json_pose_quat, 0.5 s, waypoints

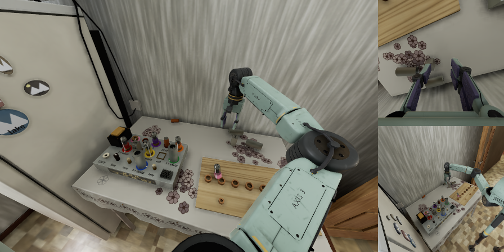R 811 14 160, 0 0 -100, 21 98 0, 45. Base. Head 20 38. Camera 237 30 566, 74 27 -62, 34 -94 0
{"arm": {"position": [0.811, 0.014, 0.160], "rotation": [0.000, -0.107, -0.994, 0.001], "gripper": 0.045}, "base": [0.000, 0.000, 0.000], "head": [0.350, 0.663]}

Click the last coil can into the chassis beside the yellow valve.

{"arm": {"position": [0.840, -0.037, 0.107], "rotation": [-0.002, -0.032, -0.999, 0.002]}}
